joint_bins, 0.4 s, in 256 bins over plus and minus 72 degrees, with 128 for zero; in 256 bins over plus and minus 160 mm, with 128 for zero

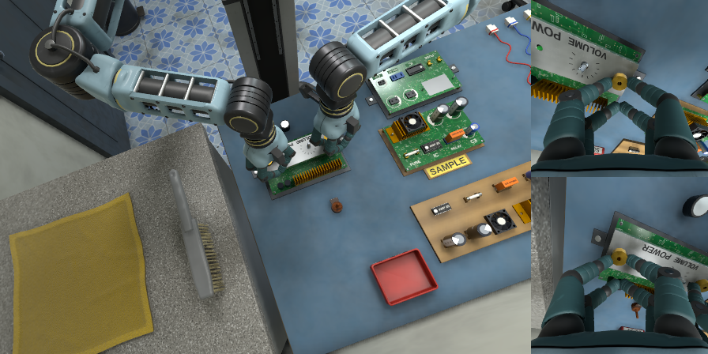R joints 83 29 -93 96 -100 80 128, 484 -63 52, 8 4 -100, -50 87 0, 14, tips 18 -15 131, 19 15 131, -19 6 127, -19 -6 127. L joints 80 30 -91 101 -104 87 -167, 460 82 52, 7 4 -100, -52 85 0, 16, tips 20 16 131, 19 -16 131, -19 -6 127, -19 6 127. Torso joints 712. Base. Camera 731 -40 660, -35 -7 -93, 19 97 -14

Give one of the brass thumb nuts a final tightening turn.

128 128 127 128 130 127 94 58 128 117 130 128 144 132 128 139 131 128 118 131 126 128 130 128 128 131 160 61 128 140 131 127 112 133 128 117 131 128 139 131 128 128 128 128
